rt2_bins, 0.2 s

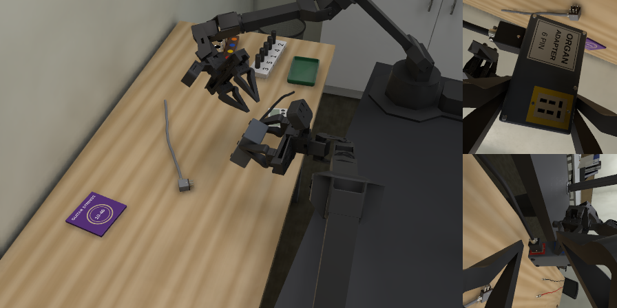R 395 -144 190, -78 35 -52, -52 8 85, 46. L 353 -38 188, 99 1 -13, -3 99 -11, 60. Camera 57 745 929, 29 -67 -69, -92 -40 0

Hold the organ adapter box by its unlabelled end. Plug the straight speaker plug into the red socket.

0 129 125 131 128 128 128 77 130 133 128 125 142 127 64
